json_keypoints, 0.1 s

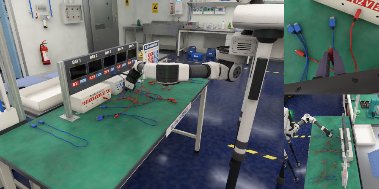R 813 113 74, 43 28 -86, 57 -82 1, 11. Base. Camera 165 1074 587, 42 -82 -39, -89 -46 -1
{"arm": {"points": [761.6, 79.6, 177.4, 804.0, 125.7, 73.9, 821.3, 100.5, 74.2]}, "base": [0.0, 0.0, 0.000]}

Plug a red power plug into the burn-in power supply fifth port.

{"arm": {"points": [771.9, 72.7, 179.2, 823.9, 106.0, 75.8, 832.1, 87.8, 76.1]}, "base": [0.1, 0.0, 0.000]}
